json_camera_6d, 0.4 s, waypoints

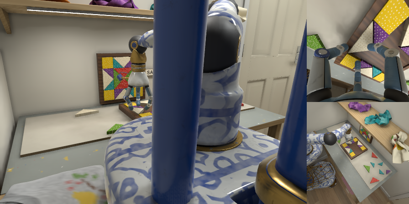R -63 16 884, -1 96 29, 81 -16 57, 55, tips 0 -35 146, 31 17 146, -31 18 146. Base. Camera 339, 2 -96 -29
{"arm": {"position": [-0.063, 0.016, 0.884], "rotation": [-0.592, -0.239, 0.770, 0.806, -0.162, 0.569], "gripper": 0.055, "thumb": [0.000, -0.035, 0.146], "index": [0.031, 0.017, 0.146], "middle": [-0.031, 0.018, 0.146]}, "base": [0.000, 0.000, 0.000]}

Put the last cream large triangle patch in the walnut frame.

{"arm": {"position": [-0.227, 0.004, 0.913], "rotation": [-0.273, -0.285, 0.919, 0.962, -0.065, 0.266], "gripper": 0.055, "thumb": [0.000, -0.036, 0.146], "index": [0.031, 0.018, 0.147], "middle": [-0.031, 0.018, 0.146]}, "base": [0.000, 0.000, 0.000]}
